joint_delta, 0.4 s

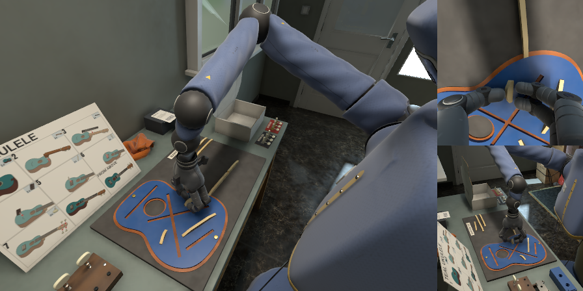R joints 111 2 -102 117 -70 14 28, 516 185 24, -1 0 -100, -100 5 1, 16, tips 0 -20 159, 15 18 160, -15 19 160. Torso joints 510. Base. Camera 171 483 625, 49 -62 -62, -76 -65 6

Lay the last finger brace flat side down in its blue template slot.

R500499501502500500503499t500500500i500500500m500500500 B500500500
